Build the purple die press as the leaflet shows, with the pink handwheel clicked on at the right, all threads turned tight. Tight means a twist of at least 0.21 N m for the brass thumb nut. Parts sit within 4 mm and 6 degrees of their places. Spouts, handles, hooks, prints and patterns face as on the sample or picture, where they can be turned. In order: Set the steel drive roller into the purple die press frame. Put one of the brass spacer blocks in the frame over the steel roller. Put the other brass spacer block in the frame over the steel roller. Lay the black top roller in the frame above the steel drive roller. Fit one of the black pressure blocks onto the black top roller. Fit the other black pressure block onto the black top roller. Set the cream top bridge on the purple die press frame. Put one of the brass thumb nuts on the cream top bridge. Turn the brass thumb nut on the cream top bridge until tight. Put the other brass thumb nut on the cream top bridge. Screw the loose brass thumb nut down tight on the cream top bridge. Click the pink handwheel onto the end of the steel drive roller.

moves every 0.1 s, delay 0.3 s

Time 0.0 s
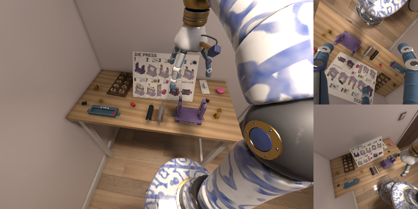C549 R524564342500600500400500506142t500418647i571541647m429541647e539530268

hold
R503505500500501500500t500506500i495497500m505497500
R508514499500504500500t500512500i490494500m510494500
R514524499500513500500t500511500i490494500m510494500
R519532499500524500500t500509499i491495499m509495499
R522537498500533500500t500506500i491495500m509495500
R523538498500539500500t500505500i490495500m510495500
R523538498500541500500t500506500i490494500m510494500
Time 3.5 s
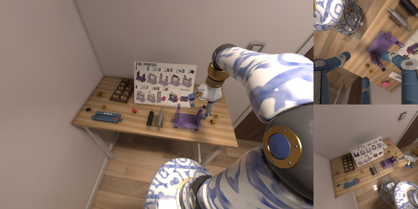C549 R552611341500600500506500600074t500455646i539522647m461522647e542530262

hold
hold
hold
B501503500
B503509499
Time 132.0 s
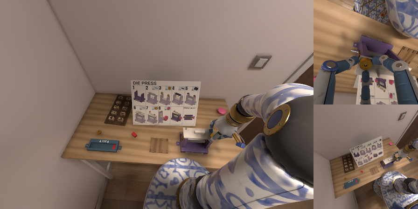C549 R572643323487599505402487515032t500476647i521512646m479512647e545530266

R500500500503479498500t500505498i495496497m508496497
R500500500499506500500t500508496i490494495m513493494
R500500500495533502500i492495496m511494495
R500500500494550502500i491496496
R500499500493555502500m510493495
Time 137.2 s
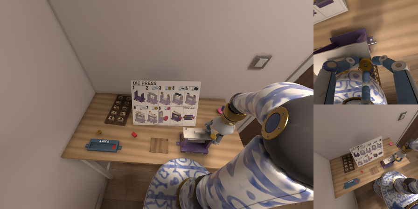C549 R572643323497600501567503425033t500475647i521512646m479513647e544530265

Rt500506500i495498500m505497500
Rt500501499i494497499m505497500
Rt500503499i497498499m502499499
Rt500513494i486492493m513492493
Rt500523489i476486484m523486484
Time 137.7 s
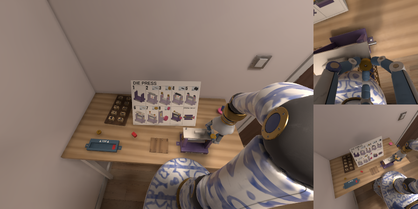C549 R571643323497600501567503426025t500479648i518510647m483510647e544530265

Rt500528484i469482476m530482477
R500499499500502500500i470483478
R500499499500506500500
R500499499500509500500t500526485
R500499499500510500500
R501499499499510500500
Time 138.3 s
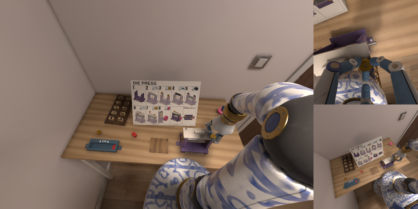C549 R571644323497600501565503424021t500481646i516508646m484509646e544530265

R501499500499510500500i468486479
R501499500500510500500i468488479m527480479
R501498499500510500500
R501498499500510500500t500525486i467489479m526478479
R501499500500510500500
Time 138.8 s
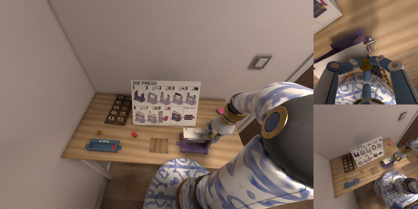C549 R572644323497600501550502414020t500482646i518506646m486512646e544530265

R501499499500511500500i466491479m525476479
R500498499499511500500i465492479
R500498499499510500500i465494479m524474479
R501499499500510500500
R501499499500511500500i463495478m523472478
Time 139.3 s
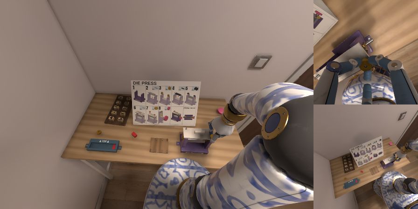C549 R572644323497600502534502406021t500482646i518504646m487513646e544530265

R501498500499511500500
R501499500499511500500i463496478m521471478
R501499500500511500500t501526485i467491478m520470478
R501499500500512501500
R501499500500512501500t501526485i469488479
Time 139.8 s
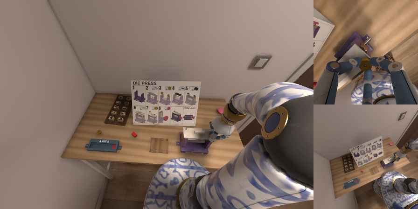C549 R572644323497600501517501401020t500481647i515509646m489513645e544530265

R501499500499509500500
Rt501526485i470488480m519469478
R501499500500503500500
hold
Rt501527485m518468478
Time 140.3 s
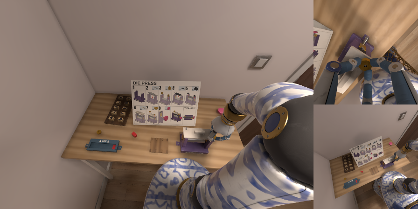C549 R571644322497600501502501400020t500481647i514510646m489513645e544530265

Rt500514494i483494492m514484490
Rt500501500i499500500m501500500
Rt500499500i500501500m499500500
Rt500499500i501501500m498500500
Rt500499499i501501499m498499499
Rt500498499i502502499m498500499
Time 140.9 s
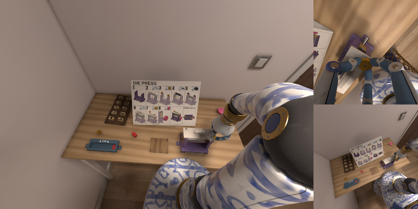C549 R571644322497600501500502400022t500480647i516510646m489514646e544530265

Rt500493499i506504500m491501500
Ri506503501m489501501
Rt500497500i505502501m492499501
hold
Ri502500500
